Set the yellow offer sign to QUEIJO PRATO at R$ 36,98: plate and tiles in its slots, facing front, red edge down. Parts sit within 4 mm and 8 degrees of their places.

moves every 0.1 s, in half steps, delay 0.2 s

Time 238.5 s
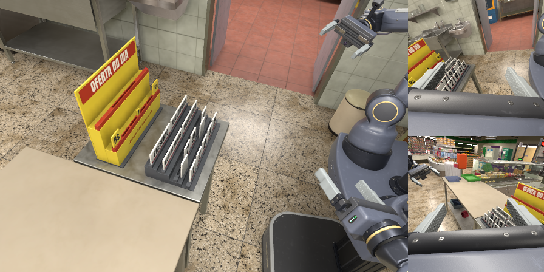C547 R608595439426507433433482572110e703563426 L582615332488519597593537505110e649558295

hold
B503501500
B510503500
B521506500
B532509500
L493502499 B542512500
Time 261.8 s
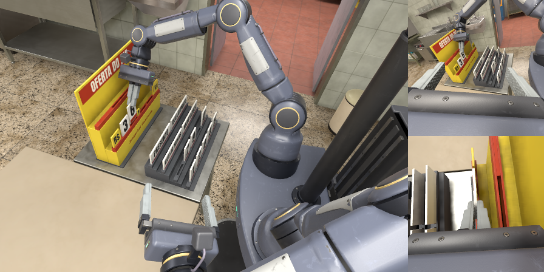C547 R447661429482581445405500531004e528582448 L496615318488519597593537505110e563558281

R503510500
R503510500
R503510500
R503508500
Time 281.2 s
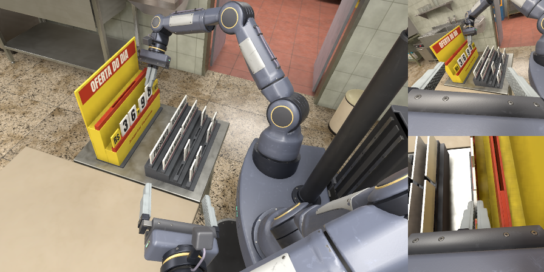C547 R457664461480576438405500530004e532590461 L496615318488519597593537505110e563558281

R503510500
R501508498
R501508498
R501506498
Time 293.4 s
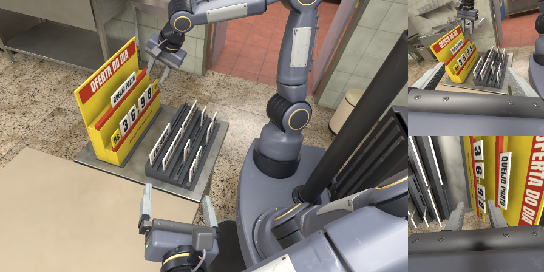C547 R471630432464592512412462528040e568558434 L496615318488519597593537505110e563558281

hold
hold
hold
hold
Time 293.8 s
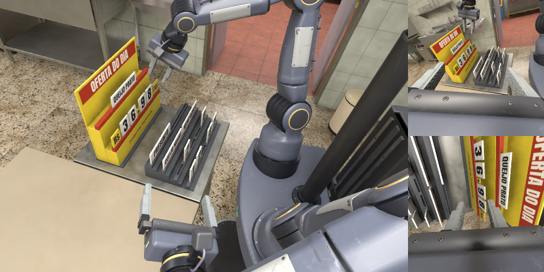C547 R471630432464592512412462528040e568558434 L496615318488519597593537505110e563558281

hold
hold
hold
hold
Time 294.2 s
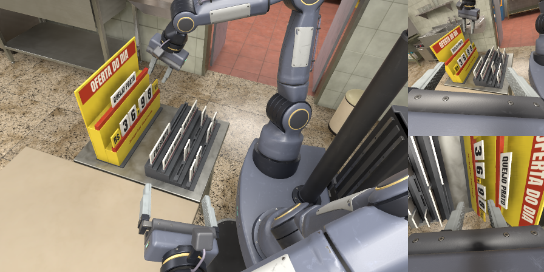C547 R471630432464592512412462528040e568558434 L496615318488519597593537505110e563558281

done
